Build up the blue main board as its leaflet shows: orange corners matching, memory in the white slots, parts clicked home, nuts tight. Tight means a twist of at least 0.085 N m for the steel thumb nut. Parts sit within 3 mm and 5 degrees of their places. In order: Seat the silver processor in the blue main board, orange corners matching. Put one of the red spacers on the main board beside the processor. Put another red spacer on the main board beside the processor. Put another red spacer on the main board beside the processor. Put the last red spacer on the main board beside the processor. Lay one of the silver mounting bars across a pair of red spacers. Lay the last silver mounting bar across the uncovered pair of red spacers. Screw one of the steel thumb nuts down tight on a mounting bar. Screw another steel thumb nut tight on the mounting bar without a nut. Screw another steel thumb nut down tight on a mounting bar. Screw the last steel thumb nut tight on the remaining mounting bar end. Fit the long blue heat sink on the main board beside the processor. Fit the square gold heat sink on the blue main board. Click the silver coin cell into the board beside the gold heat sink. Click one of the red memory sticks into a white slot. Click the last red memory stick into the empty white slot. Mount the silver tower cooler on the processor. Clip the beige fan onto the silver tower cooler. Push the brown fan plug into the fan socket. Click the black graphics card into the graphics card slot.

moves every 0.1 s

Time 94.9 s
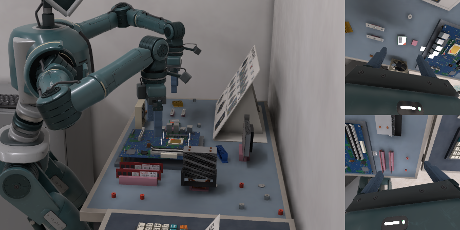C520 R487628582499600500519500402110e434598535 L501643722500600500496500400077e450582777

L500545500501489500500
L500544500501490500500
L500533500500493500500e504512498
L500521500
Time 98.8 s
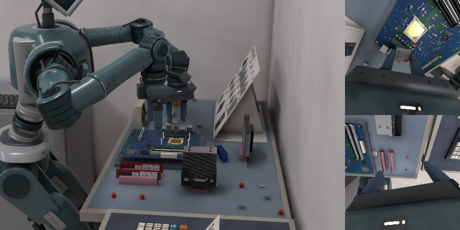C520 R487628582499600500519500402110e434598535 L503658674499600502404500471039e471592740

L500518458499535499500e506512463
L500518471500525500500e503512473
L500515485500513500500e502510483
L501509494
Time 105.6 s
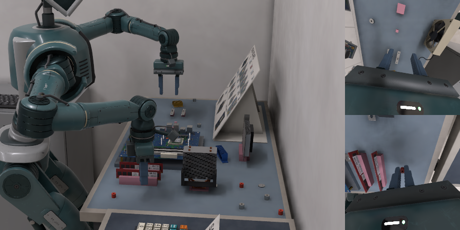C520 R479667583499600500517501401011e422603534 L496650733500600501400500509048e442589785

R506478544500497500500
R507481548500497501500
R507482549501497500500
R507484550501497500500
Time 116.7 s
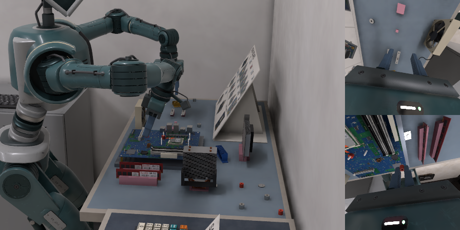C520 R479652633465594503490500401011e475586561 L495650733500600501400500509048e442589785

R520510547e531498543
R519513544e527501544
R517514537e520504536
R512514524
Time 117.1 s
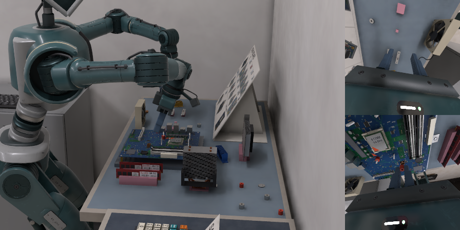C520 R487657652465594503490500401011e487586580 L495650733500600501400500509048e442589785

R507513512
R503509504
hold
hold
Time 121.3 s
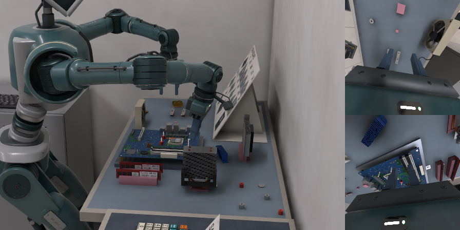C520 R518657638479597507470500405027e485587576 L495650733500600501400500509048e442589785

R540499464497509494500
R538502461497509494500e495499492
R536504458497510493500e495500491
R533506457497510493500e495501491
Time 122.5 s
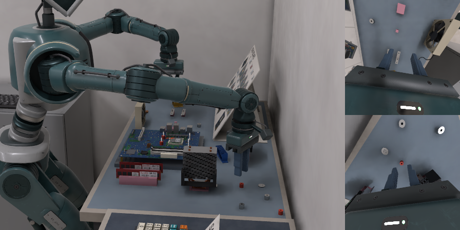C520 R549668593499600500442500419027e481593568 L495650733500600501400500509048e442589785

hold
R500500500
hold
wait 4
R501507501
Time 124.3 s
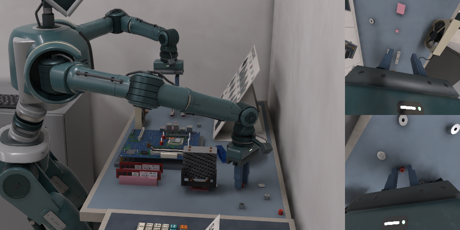C520 R549678594500600500442500419027e483598570 L495650733500600501400500509048e442589785

hold
R500500500500500500473
hold
hold
hold
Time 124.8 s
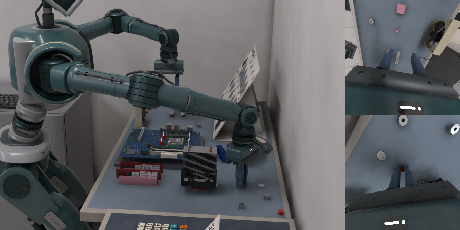C520 R549678594500600500442500419012e483598570 L495650733500600501400500509048e442589785

hold
hold
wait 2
R500490500
R499481503
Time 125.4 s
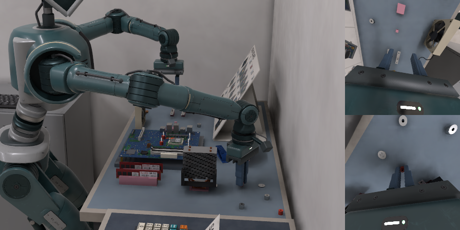C520 R549675594500600500442500419011e483597570 L496650733500600501400500509048e442589785

R493475515e497483497
R486474528500498501500
R480476539500497500500
R478480545500497500500
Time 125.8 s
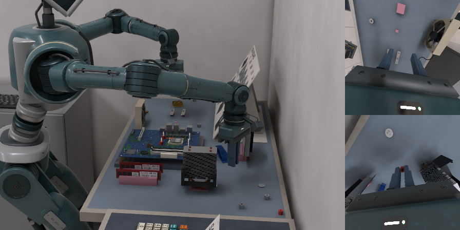C520 R543665607500600500444500417011e481590568 L495650733500600501400500509048e442589785

R476483548500497500500
R476485550500497501500
R475488550501496501500
R475491551501496501500e509489519
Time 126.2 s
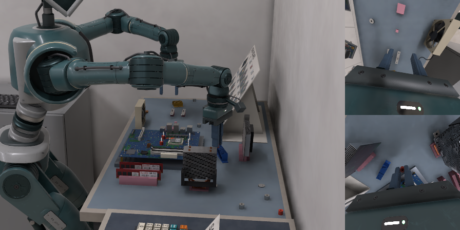C520 R532659628500600500448500414011e483586573 L495650733500600501400500509048e442589785

R476493550500497500500
R475496551500497500500
R475499551500496500500
R475502550501496500500
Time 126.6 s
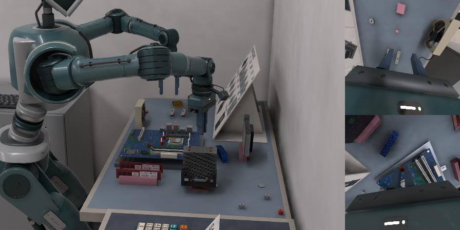C520 R522657649500600499453499412011e488583583 L495650733500600501400500509048e442589785

R477504548501497500500
R479507543500497500500e509499532
R486509530e506500524
R492510516500499500500e504503515
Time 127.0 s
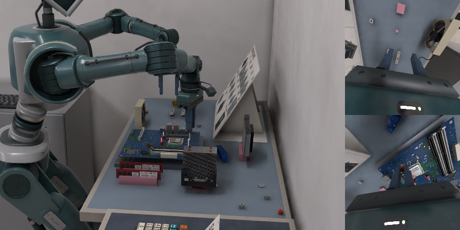C520 R514660665500600499456499410011e492583596 L495650733500600501400500509048e442589785

R497507505e502504505
R499503501e500500500
hold
hold
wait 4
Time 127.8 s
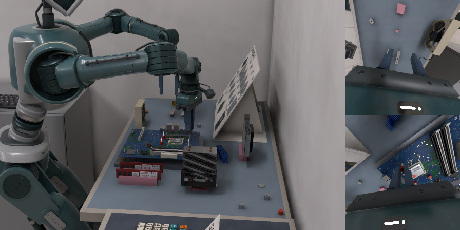C520 R513662665500600500456500410011e492583597 L495650733500600501400500509048e442589785

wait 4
R501503500
R501505500500500501500
R500506500
R500506500
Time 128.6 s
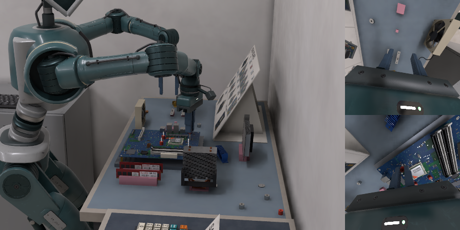C520 R514663665499600500456499410011e492584598 L495650733500600501400500509048e442589785

hold
hold
hold
R500506500
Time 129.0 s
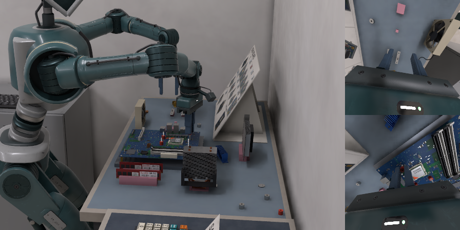C520 R514664665499600500456499410011e492585598 L495650733500600501400500509048e442589785

R500512500
R500513500
R500510500
R500505500
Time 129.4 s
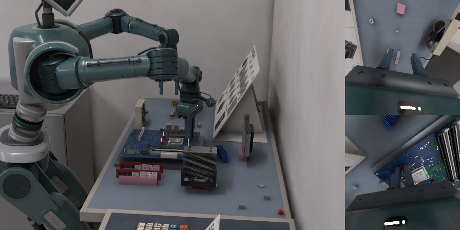C520 R514669665499600500456499410011e493587598 L495650733500600501400500509048e442589785

hold
hold
R500500500500500500516
hold
hold
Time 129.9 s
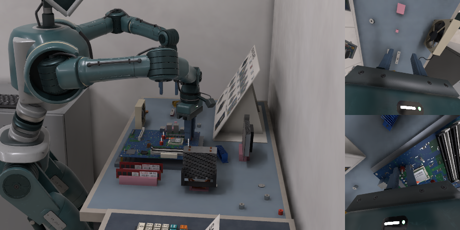C520 R514669665499600500456499410024e493588599 L495650733500600501400500509048e442589785

hold
hold
hold
R500496500
R500488500
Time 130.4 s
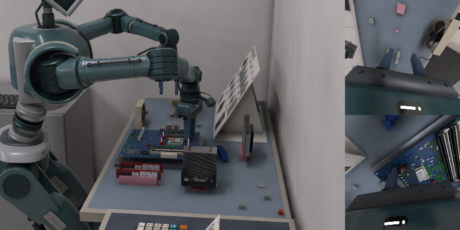C520 R514668665499600500456499410027e493587598 L496650733500600501400500509048e442589785

R502482494
R507478485499500499500
R514482472499501498500
R520489461498502497500
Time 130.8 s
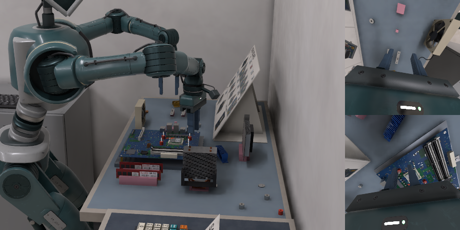C520 R518660657501600499455499411027e491583593 L495650733500600501400500509048e442589785

R524495452498502496500
R525496450498502496500e488496470
R525497451498502496500
R525498451497502496500
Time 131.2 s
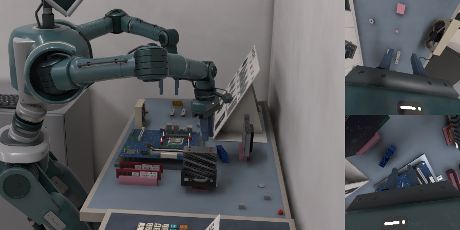C520 R529659636507600496453500412027e486582579 L495650733500600501400500509048e442589785

R525500450497503496500
R525500449497503496500
R525500450498502496500
R525501451498502496500e490502484
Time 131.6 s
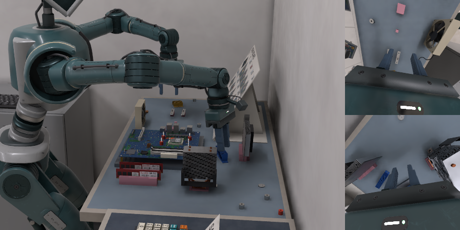C520 R540659615512599492450500414027e481584570 L495650733500600501400500509048e442589785

R525502451497502496500
R525502451497502496500
R525503451497503496500
R525504450497503496500
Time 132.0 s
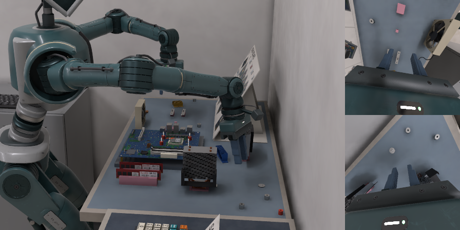C520 R551660594517598488446499416027e478586565 L495650733500600501400500509048e442589785

R525505451498502496500
R525505451498502496500
R525506450497502496500
R525507451497502496500e505507506
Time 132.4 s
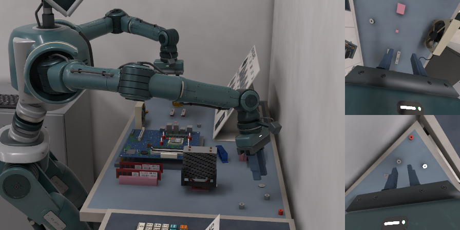C520 R561663572522596484444499417027e478590564 L495650733500600501400500509048e442589785

R524507453497502496500
R523507456497502496500
R518509465498502497500
R512510477498501498500
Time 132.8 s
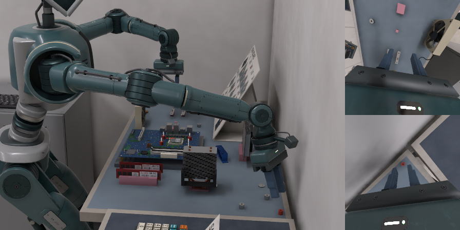C520 R570666555526595480442499419027e482596569 L496650733500600501400500509048e442589785

R507507489
R503503497
R501501500500500499500
hold
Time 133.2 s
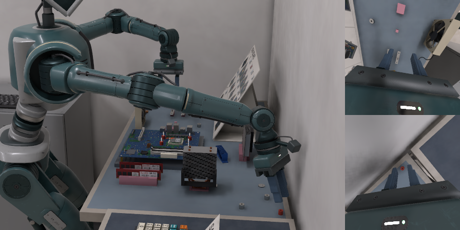C520 R571668554527594480442499419027e483598571 L495650733500600501400500509048e442589785

hold
hold
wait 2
R501507500
R502514500
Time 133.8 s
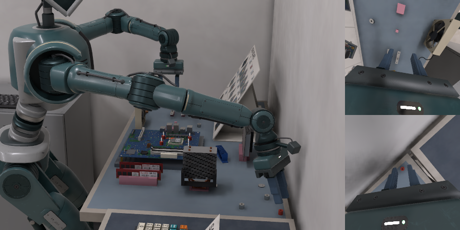C520 R571669554527594480442499419027e483599571 L495650733500600501400500509048e442589785

R502519501
R502518501
R501515500
R500511500
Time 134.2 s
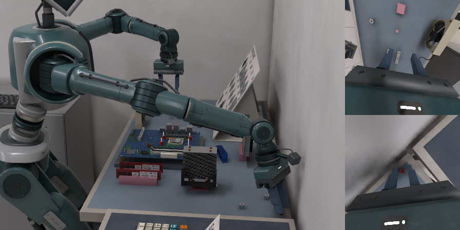C520 R572676554527594480442499419027e485604574 L495650733500600501400500509048e442589785

hold
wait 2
R500500500
R500500500500500500473
hold
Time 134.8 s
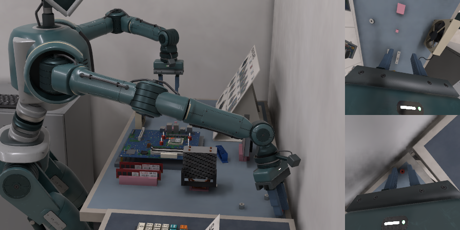C520 R572677554527594480442499419027e485605574 L495650733500600501400500509048e442589785

hold
hold
hold
hold
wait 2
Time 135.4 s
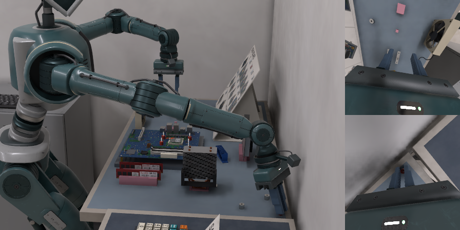C520 R572677554527594480442499419011e485605574 L495650733500600501400500509048e442589785

R499492502
R497483506
R490476517
R482475529501499500500
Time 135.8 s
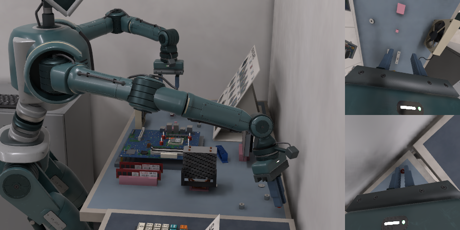C520 R570671557527594480442499419011e483599570 L496650733500600501400500509048e442589785

R477474537501498500500
R475474540500498501500
R475475543500498501500
R474477545500497501500e489481492
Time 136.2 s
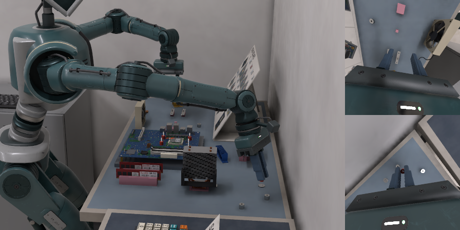C520 R560660574528594481444500417011e476589561 L495650733500600501400500509048e442589785

R473480545e493483496
R474482545500498500500e496486499
R473485547500498500500e499489502
R472488547500497501500e502489506
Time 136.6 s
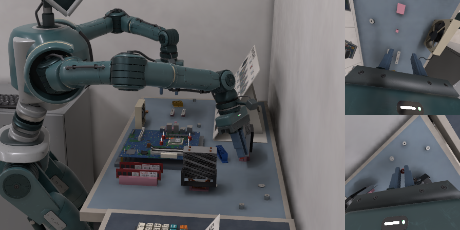C520 R548652593529594482447500415011e473582560 L495650733500600501400500509048e442589785

R472492548500497501500
R472495548
R472498549501498500500
R473501548501497500500
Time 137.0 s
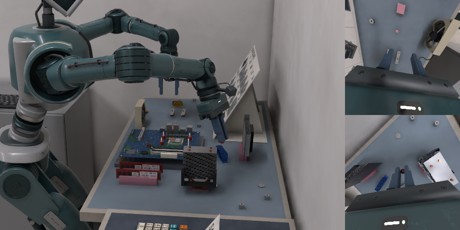C520 R536650614529594483450500413011e476579565 L495650733500600501400500509048e442589785

R472505548500497501500
R472508548500497501500e516493527
R472511548
R473514547501498500500
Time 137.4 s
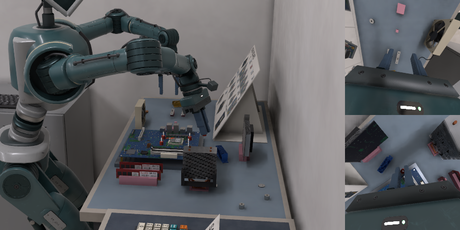C520 R524652634530594484453499412011e483576576 L495650733500600501400500509048e442589785

R475515544500497500500
R477516540500497500500
R484515527
R491514515
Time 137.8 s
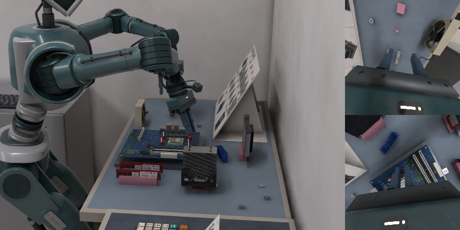C520 R514659650530594484456499410011e489578590 L495650733500600501400500509048e442589785

R497509505
hold
hold
hold
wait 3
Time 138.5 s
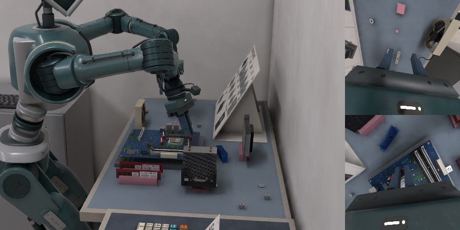C520 R513661651530594485456500410011e490580591 L495650733500600501400500509048e442589785

R500502500
R500505500500500501500
R500506500
R501505500
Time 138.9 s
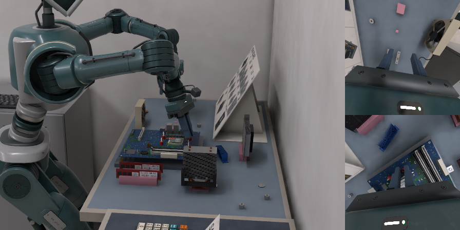C520 R513663651529594485456499410011e490580591 L495650733500600501400500509048e442589785

hold
R500502500
hold
hold
